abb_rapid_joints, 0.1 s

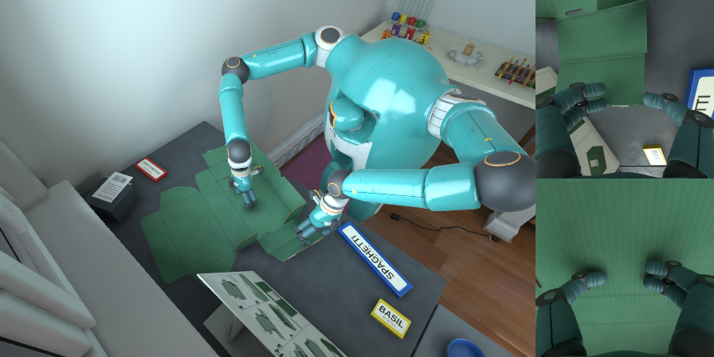R joints 86 43 -85 90 81 -71 -22, 484 -97 2, 3 2 -100, 1 100 2, 46, tips 0 -31 129, 12 32 130, -12 31 131. L joints 116 65 -120 125 80 -49 73, 407 187 82, 17 -4 -98, -96 20 -17, 45, tips 0 32 129, 12 -31 130, -12 -31 130. Torso joints 468. Base. Camera 752 445 838, -36 -53 -77, -83 56 1
T_ROB_R: MoveAbsJ [85.7,42.6,-84.9,90.1,81.4,-71.2,-22.4], vmax, fine, tool0;
T_ROB_R: g_MoveTo 45.7;
T_ROB_R: Set_thumb [0.0,-31.1,129.1];
T_ROB_R: Set_index [11.5,32.0,130.3];
T_ROB_R: Set_middle [-11.5,31.4,130.6];
T_ROB_L: MoveAbsJ [116.2,65.3,-119.6,125.3,79.5,-49.1,72.6], vmax, fine, tool0;
T_ROB_L: g_MoveTo 45.3;
T_ROB_L: Set_thumb [0.0,31.6,129.3];
T_ROB_L: Set_index [11.5,-30.8,130.4];
T_ROB_L: Set_middle [-11.5,-30.8,130.4];
Set_torso [468.0];
Set_base [0.0,0.0,0.0];

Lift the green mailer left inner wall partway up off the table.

T_ROB_R: MoveAbsJ [84.8,41.6,-86.1,89.2,80.1,-70.6,-22.3], vmax, fine, tool0;
T_ROB_R: g_MoveTo 50.7;
T_ROB_R: Set_thumb [0.0,-31.4,131.9];
T_ROB_R: Set_index [11.5,41.9,136.5];
T_ROB_R: Set_middle [-11.5,30.9,131.6];
T_ROB_L: MoveAbsJ [119.3,64.5,-118.0,125.1,84.0,-50.3,68.5], vmax, fine, tool0;
T_ROB_L: g_MoveTo 30.5;
T_ROB_L: Set_thumb [0.0,27.3,128.3];
T_ROB_L: Set_index [11.5,-31.0,130.4];
T_ROB_L: Set_middle [-11.5,-30.1,130.5];
Set_torso [466.5];
